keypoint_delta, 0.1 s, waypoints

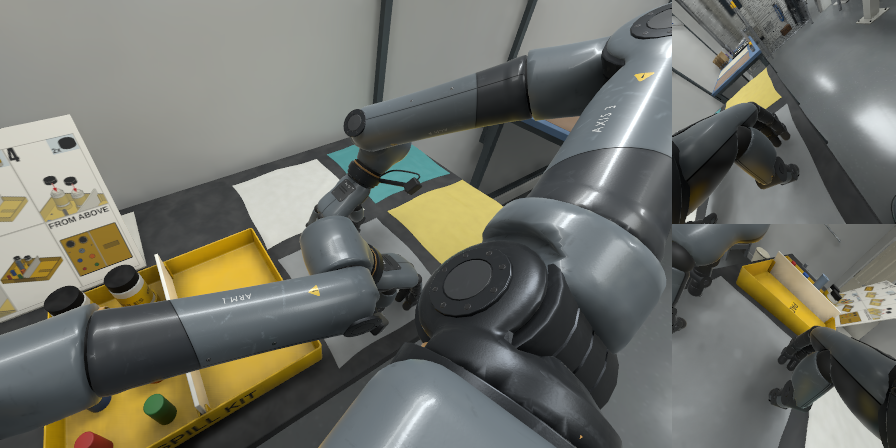R 7 490 445, -1 100 2, -85 0 -52, 40, tips 16 19 124, 26 75 125, 6 75 124, -15 75 121. L 95 490 291, 0 100 -1, -85 0 -52, 39, tips 17 -19 123, 26 -75 125, 6 -75 125, -15 -74 121. Base. Head -49 45. Camera 521, 0 70 71, 100 0 0

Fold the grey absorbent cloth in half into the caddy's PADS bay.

R500505501503500501496499496t500500500i500499500m500499501r500500500 L500506500t500500500i500501500m500501500r500500500 B500500500 E505500
